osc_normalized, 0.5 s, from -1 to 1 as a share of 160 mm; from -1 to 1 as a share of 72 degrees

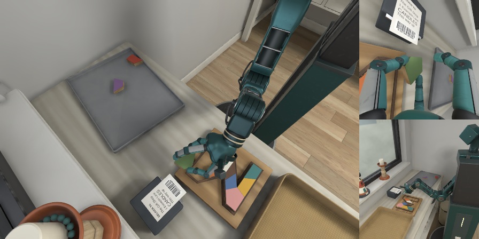R 122 559 102, 61 52 -60, 79 -47 40, 61, tips 0 -35 152, 38 22 153, -32 19 154. Base. Camera 48 712 677, 26 -40 -88, -84 -55 0

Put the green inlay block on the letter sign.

[-0.265, -0.020, -0.068, 0.001, 0.001, -0.065, 0.38, 0.000, 0.000, 0.000, 0.000, 0.000, 0.000, 0.000, 0.000, 0.000, 0.000, 0.000, 0.000]
